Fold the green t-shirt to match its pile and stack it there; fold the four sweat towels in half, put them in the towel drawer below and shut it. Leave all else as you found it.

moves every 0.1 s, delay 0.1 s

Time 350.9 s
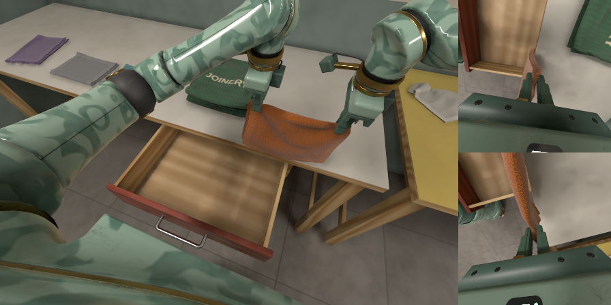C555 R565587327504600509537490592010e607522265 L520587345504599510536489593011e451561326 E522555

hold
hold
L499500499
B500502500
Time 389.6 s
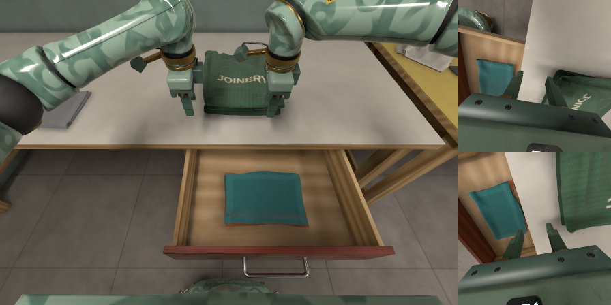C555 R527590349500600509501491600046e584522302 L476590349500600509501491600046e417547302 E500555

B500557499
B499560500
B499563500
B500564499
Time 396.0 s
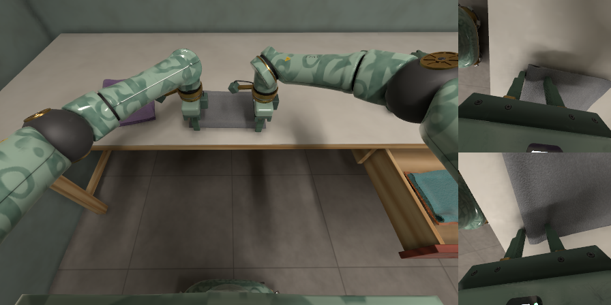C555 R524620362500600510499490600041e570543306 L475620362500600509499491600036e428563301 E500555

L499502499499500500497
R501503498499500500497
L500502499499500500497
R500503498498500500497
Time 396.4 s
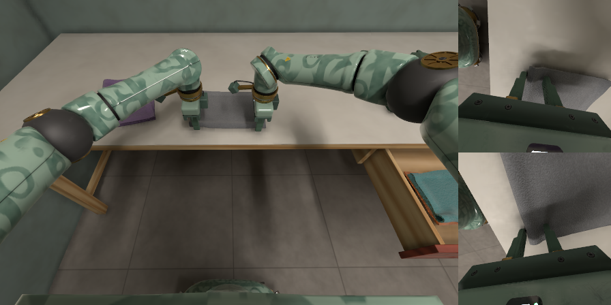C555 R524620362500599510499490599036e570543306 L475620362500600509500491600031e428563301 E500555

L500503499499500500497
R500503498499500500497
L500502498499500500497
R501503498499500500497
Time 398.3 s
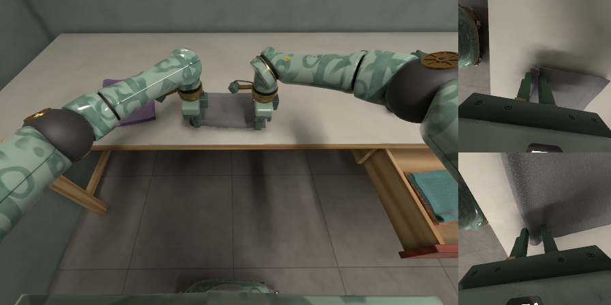C555 R524620362500600510500490600027e570543306 L475620362500600509499491600015e428563301 E500555

R501503498499500500490 L500503499499500500492
R500504499498500500491 L499503499500500500495
R500504499498500500491 L499504499500500500495
R500504498499500500495
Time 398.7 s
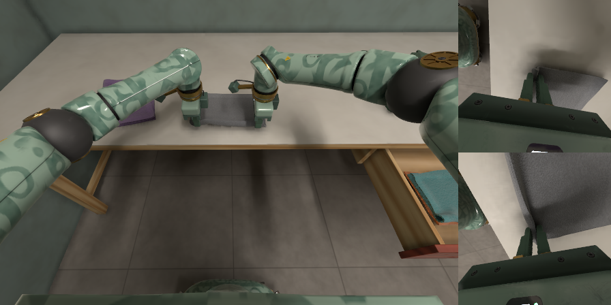C555 R524620362500600509500491600010e569543306 L475620362500600510500490600008e428563301 E500555

R501504498499500500495
L499504499
hold
hold
R500496500 L499495500
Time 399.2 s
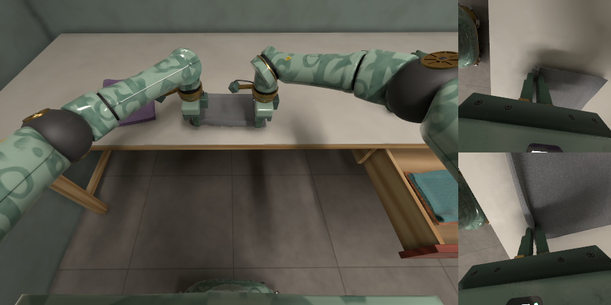C555 R524620362500600509500491600008e570543306 L475620362500599510499490599008e428563301 E500555

R500486501 L499485501
R500474502 L499474502
R501464502 L500465501
R500461501 L500461501
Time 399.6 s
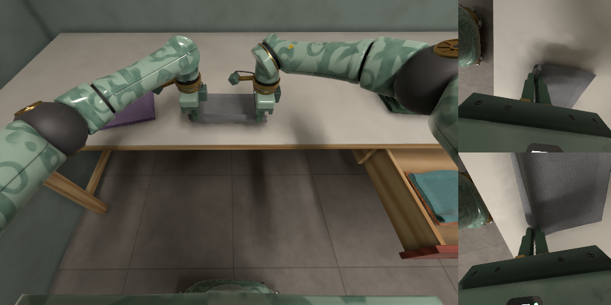C555 R524612362500600509500491600006e570539306 L475612362500600509500491600005e427560301 E500555

R500462502500500500490 L500462501
R500462502 L500462502499500500490
R500462501 L500462501
R500461497 L501461496
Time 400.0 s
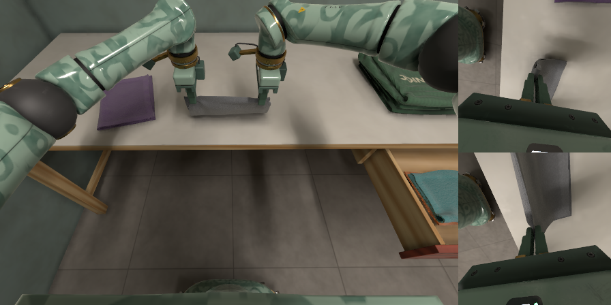C555 R524595363500600509500491600006e571529305 L475595364500600509500491600005e427551304 E500555

R500460493 L501460492
R500461487 L500461487
R500465482 L500464482
R500475479 L500475478
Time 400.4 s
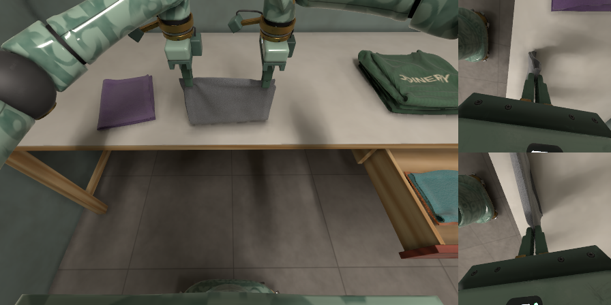C555 R524578360500600509500491600006e573519303 L475578360500600509500491600005e425542305 E500555

R500485476 L501486475
R500493472 L501494471
R501496468 L500497467
R501497463 L500498462
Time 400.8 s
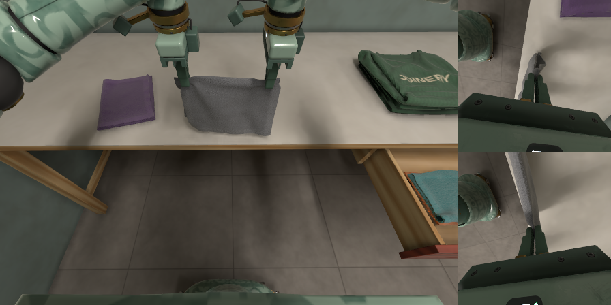C555 R524572348500600509500491600006e580513300 L475572348500600510500490600005e418536303 E500555

R500498460 L500499460
R500499465 L501499465
R500500475 L501500474
R500501487 L500501486
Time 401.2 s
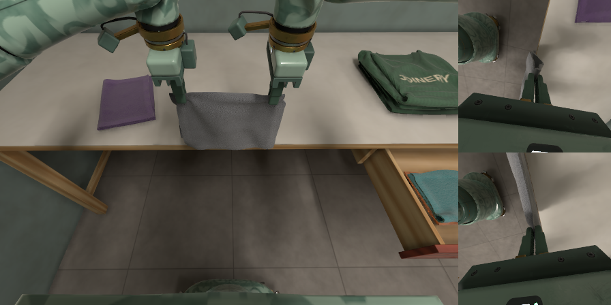C555 R524572333500600509500491600006e588510297 L475571333500600510500490600005e410533301 E500555

R500500496
hold
hold
hold
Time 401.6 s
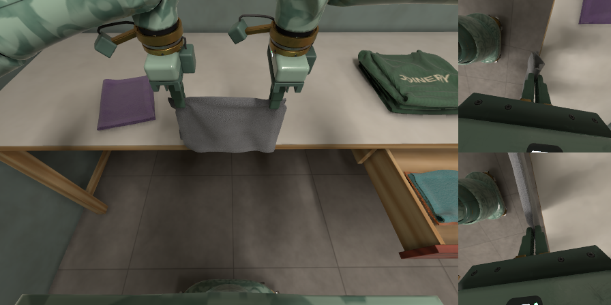C555 R524572331500600509500491600006e589510296 L475572331500600509500491600005e408533300 E500555

B500497500
B500493500
B500488500
B500483500
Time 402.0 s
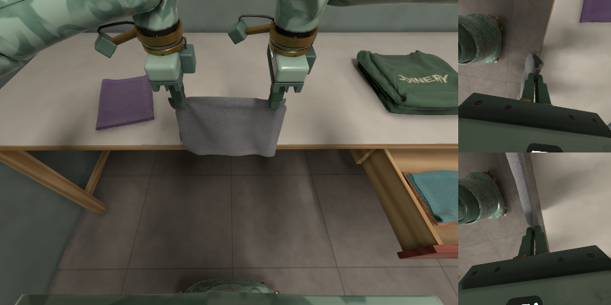C555 R524572331500600509500491600006e589510296 L475572331500600509500491600005e408533300 E500555

B500478500
B500473500
B500469500
B500464500
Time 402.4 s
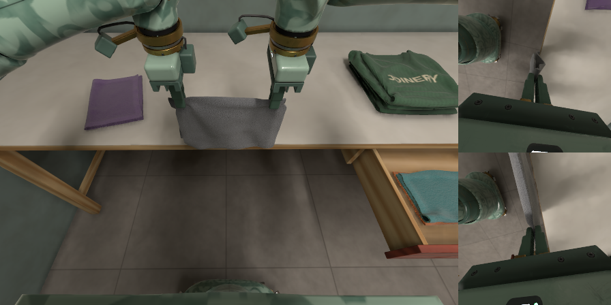C555 R524572331500600509500491600006e588510296 L475572331500600509500491600005e407533300 E500555

B500460500
B500456501
B499453501
B499449500
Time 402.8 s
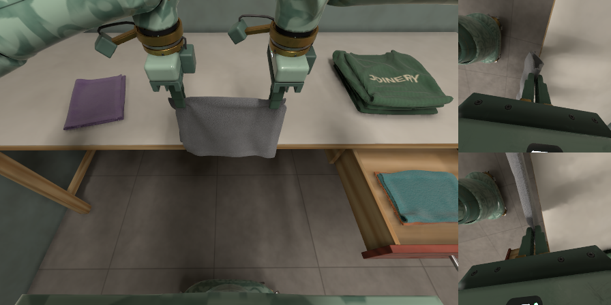C555 R524572331500600509500491600006e587510296 L475572331500600509500491600005e406533300 E500555

B500446500
B500443500
B500440500
B500438500
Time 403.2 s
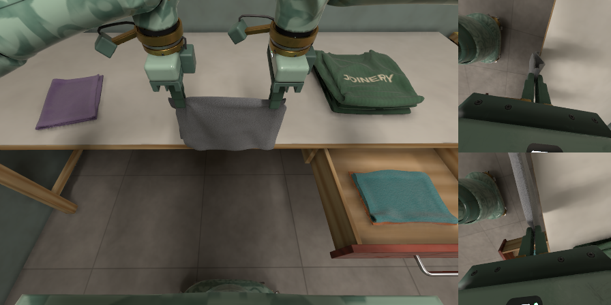C555 R524572331500600509500491600006e586510296 L475572331500600509500491600005e405533300 E500555

L501499499 B500437500
B500435500
B500434501
B500433501
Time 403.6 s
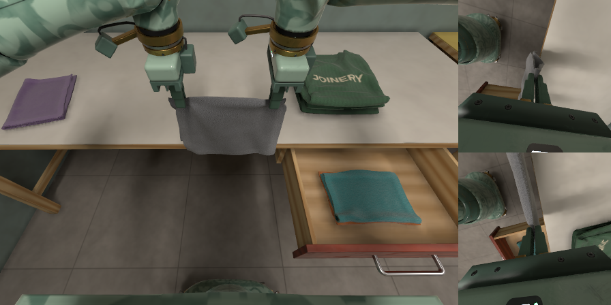C555 R524572331500600509500491600006e586510296 L475572331500600509500491600005e405533300 E500555

B499433500
B499433500
B500434500
B500435500
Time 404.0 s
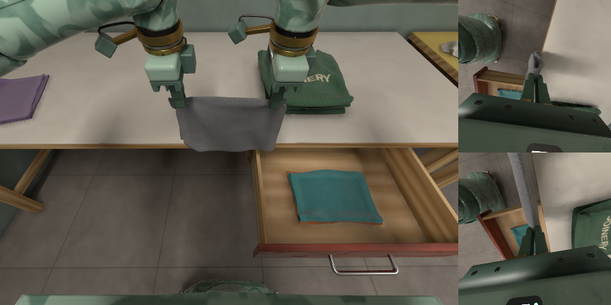C555 R524572331500600509500491600006e585510296 L475572331500600509500491600005e405533300 E500555

B500436500
B500437501
B500439501
B499441500
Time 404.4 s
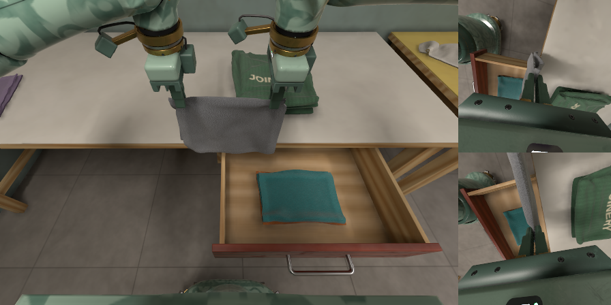C555 R524572331500600509500491600006e586510296 L475572331500600509500491600005e405533300 E500555

B499444500
B500447500
B500450500
B500454500
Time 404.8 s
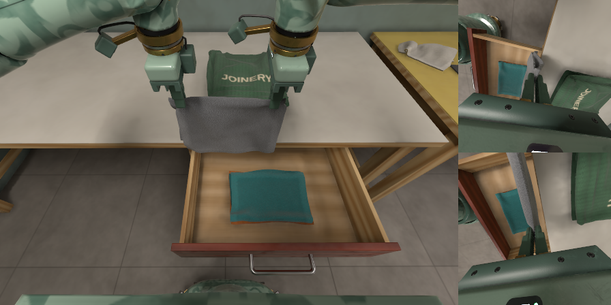C555 R524572331500600509500491600006e589510297 L475572331500600509500491600005e408533300 E500555

B500458500
B500462500
B500466501
B500471501
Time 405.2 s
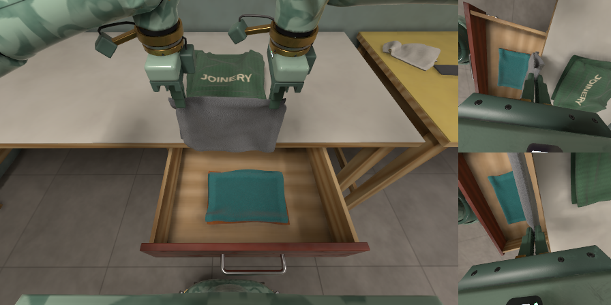C555 R524572331500600509500491600006e587510296 L475572331500600509500491600005e406533300 E500555

B500475500
B500480500
B500485500
B500490500
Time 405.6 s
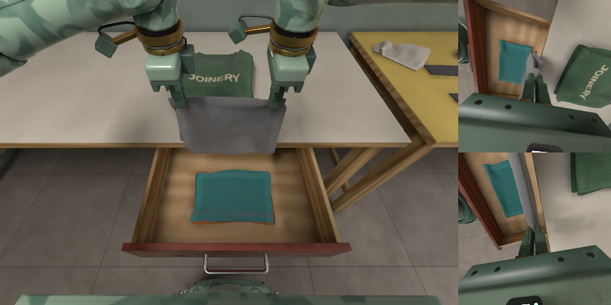C555 R524572331500600509500491600006e589510296 L475572331500600509500491600005e408533300 E500555

B500495500
hold
hold
hold
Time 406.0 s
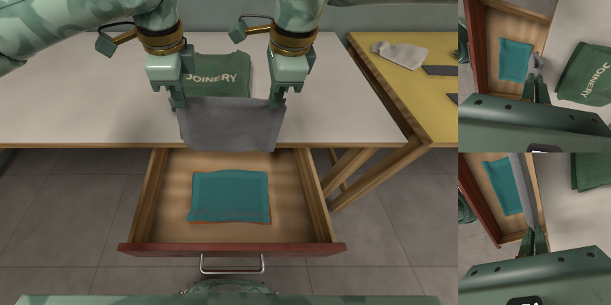C555 R524572331500600509500491600006e589510296 L475572331500600509500491600005e409533300 E500555

hold
hold
hold
hold
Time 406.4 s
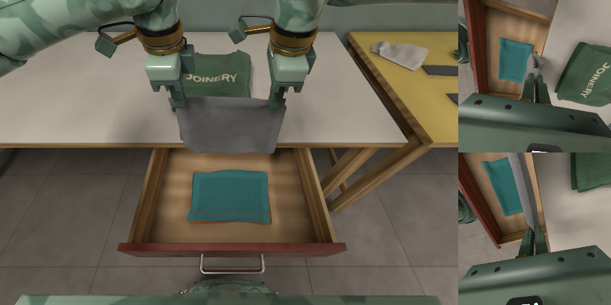C555 R524572331500600509500491600006e589510296 L475572331500600509500491600005e408533300 E500555

hold
hold
R502507499 L502507499
R503516498 L503516499
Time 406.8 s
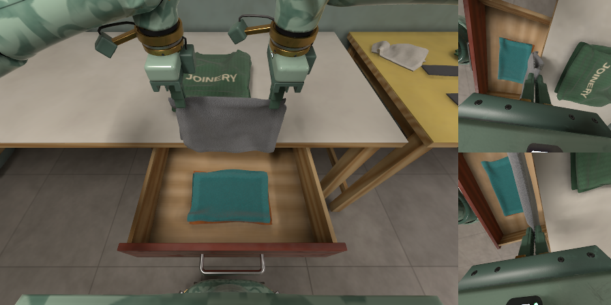C555 R524572331500600509500491600006e589510296 L475572331500600509500491600005e408533300 E500555

R504525498 L503525499
R503530499 L503530500
R502533499 L502533500
R501533500 L500533500
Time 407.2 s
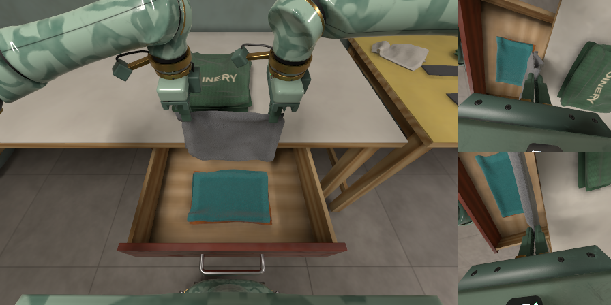C555 R525582331500600509500491600006e591516298 L477582331500600509500491600005e409540300 E500555

R500532502 L499532502500500500500
R500530506 L499530506e503526497
R500528512 L500529512
R500528516 L500529516
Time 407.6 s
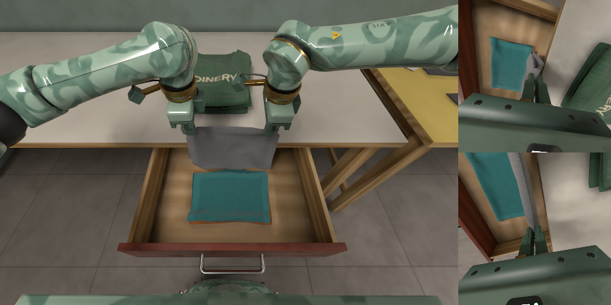C555 R525598333500600508500492600006e590524300 L477598333500600508500492600005e410551299 E500555

R500529512 L500529512
R501530504500500500500 L500530504500500500500
R501528491499500500500 L500528491499501500500
R500524480497500500500 L500524480498500500500
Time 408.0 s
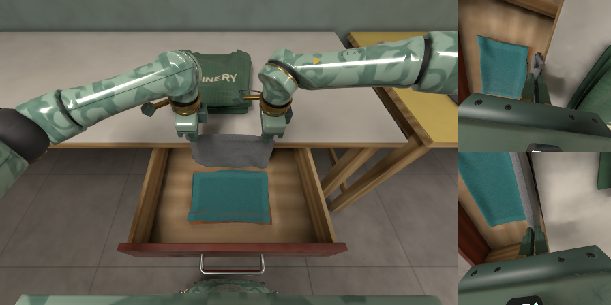C555 R526611337500600508500492600006e587532302 L477611337500600508500492600005e413560298 E500555

R500522473496500500500 L500522474497500500500
R500521471496500500500 L499522471495500500500
R500522472496500500500 L499522471495500500500
R500523473495500500500 L500522473495500500500
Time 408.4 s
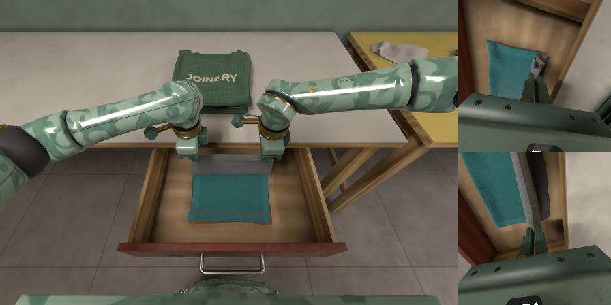C555 R525620327500600503500497600006e588538302 L477620327500600504500496600005e410566294 E500555

R500523474494500500500 L500523474494500500500
R500522475495500500500 L500523475494500500500e499516490
R500522474495500500500 L500523475495500500500
R500523474495500500500 L500523474495500500500
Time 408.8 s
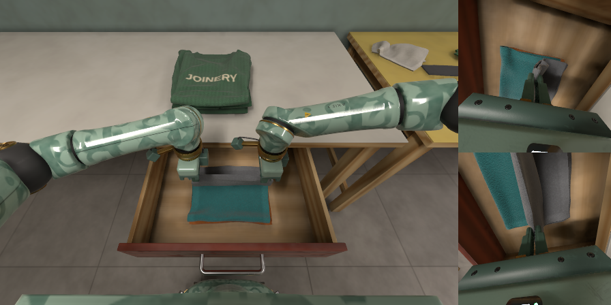C555 R525632315500600495500505600005e589545301 L477632315500600495500505600005e409572290 E500555

R500523475495500500500 L499523474495500500500
R500523475496500500500 L499524475495500500500
R500523475496500500500 L500524475496500500500
R500522476496500500500 L500522476496500500500
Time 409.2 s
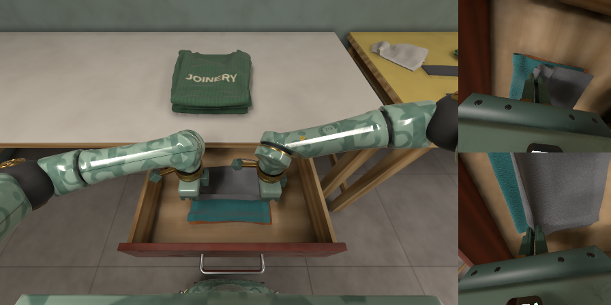C555 R525641305500599489500511599005e588552300 L477641305500599489500511599005e408579286 E500555

R500518481497500500500 L500517481497500500500
R500512486498500500500 L500512487498500500500
R501506493 L500506493498500500500
R501501498499500500500
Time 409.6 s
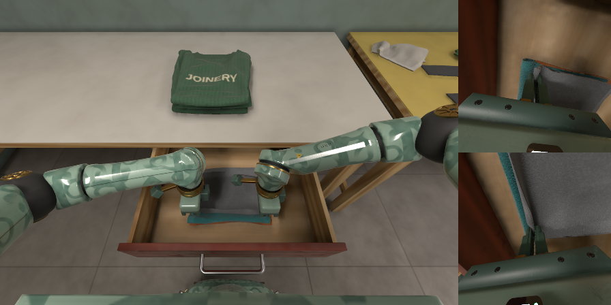C555 R525649296500599485500515599005e588558298 L477649297500599485500515599005e408583282 E500555

hold
L499500499
hold
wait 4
R501499497500500500539 L500499497500500501539
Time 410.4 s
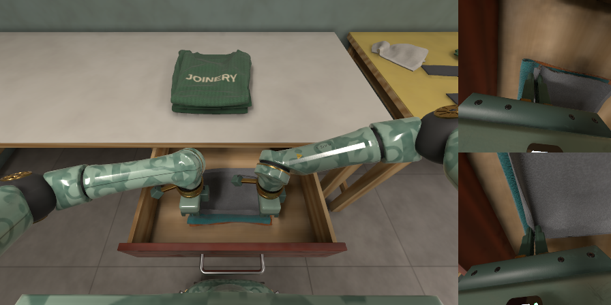C555 R526649296500599484500516599005e588559298 L477649296501599484500516599005e408584282 E500555

R501499495 L500499495
R500498495 L500498495
R499498495 L500498495
R500498495 L500498495
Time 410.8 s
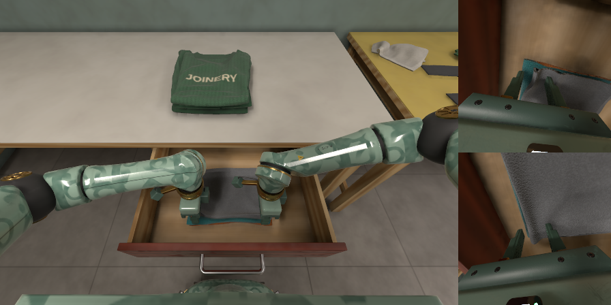C555 R526649295500599485500515599044e588559298 L477649295500599485500515599044e407584282 E500555

R500498495 L500498495
R500499497
hold
hold
